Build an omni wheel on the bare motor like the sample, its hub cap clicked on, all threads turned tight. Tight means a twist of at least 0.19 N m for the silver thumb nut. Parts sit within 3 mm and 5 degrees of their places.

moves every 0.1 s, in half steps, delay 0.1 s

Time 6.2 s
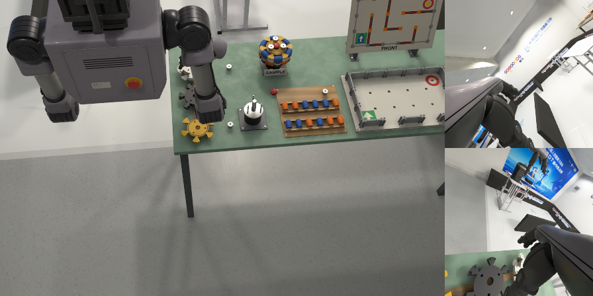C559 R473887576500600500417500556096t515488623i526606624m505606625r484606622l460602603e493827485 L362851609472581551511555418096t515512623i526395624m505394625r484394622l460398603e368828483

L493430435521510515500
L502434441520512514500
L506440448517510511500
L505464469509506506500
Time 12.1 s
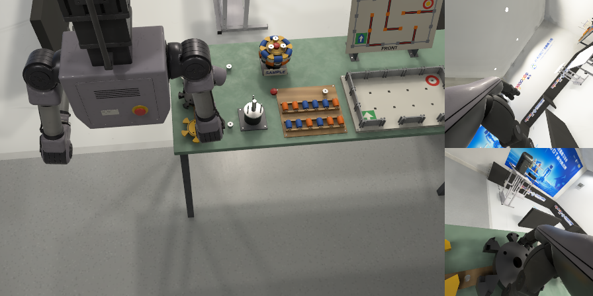C559 R473926575500600500417500556084t515499625i525599626m505597625r489540561l473538555e492859486 L360863592468566568495571430096t515512623i526395624m505394625r484394622l460398603e360857461

R504438499500524500500
R510444496500534500500r500501497l500501498
R515448493500538500500
R521458493500538500500 L500500500
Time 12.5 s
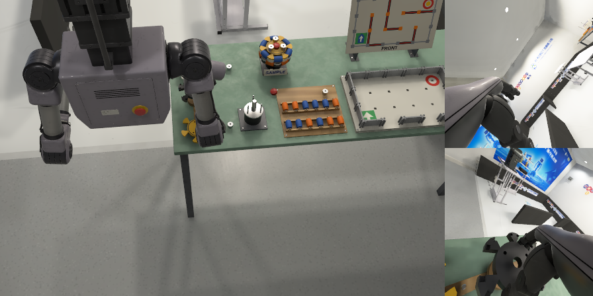C559 R475914575501600500427500568084t515499625i525599626m505597625r489540558l473538553e492858480 L360863592468566568495571430096t515512623i526395624m505394625r484394622l460398603e360857461

R525462491500538500500r500501499l500501499
R531470488500540500500
R535474487500540500500
R537478485500540500500r500501499l500501499
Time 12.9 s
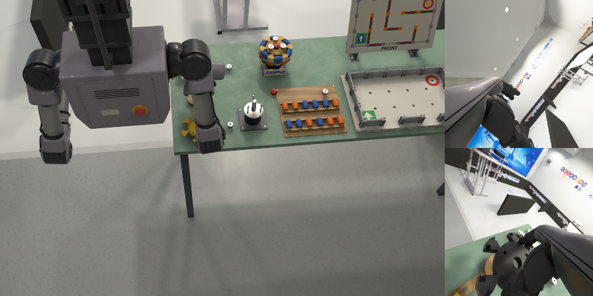C559 R480906573500600500449500586084t515499625i525599626m505597625r488542556l472539552e493857473 L360863592468566568495571430096t515512623i526395624m505394625r484394622l460398603e360857461

R535482487500538500500
R537486485500538500500
R538490487500538500500
R537492485499540499500
